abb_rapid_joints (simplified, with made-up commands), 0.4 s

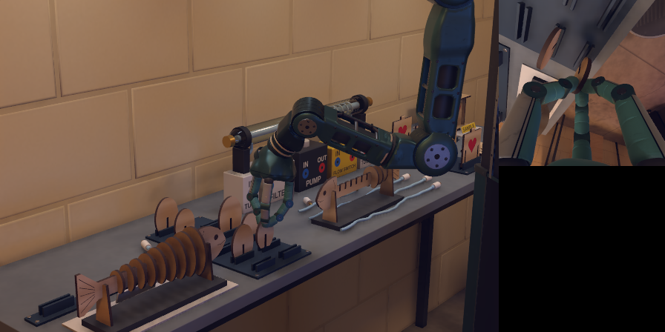R joints 8 -4 117 -22 -78 -133, 420 -74 111, 15 10 -98, -58 81 0, 0, tips 0 -13 152, 5 3 150, -5 3 150. Torso joints 833. Base. Camera 781 1484 711, -20 -94 -29, -98 20 0
MoveAbsJ [8.5,-3.6,117.3,-22.1,-78.5,-132.9], v10, fine, tool0;
g_MoveTo 0.3;
Set_thumb [0.0,-13.0,152.3];
Set_index [5.4,3.1,149.8];
Set_middle [-5.3,3.1,150.5];
Set_torso [833.1];
Set_base [0.0,0.0,0.0];

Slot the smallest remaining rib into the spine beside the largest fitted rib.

MoveAbsJ [18.2,-6.7,129.2,-23.5,-87.8,-133.6], v200, fine, tool0;
g_MoveTo 40.0;
Set_thumb [0.0,21.5,127.6];
Set_index [-27.5,-15.8,116.9];
Set_middle [28.6,-15.9,115.5];
Set_base [-0.3,0.0,0.0];
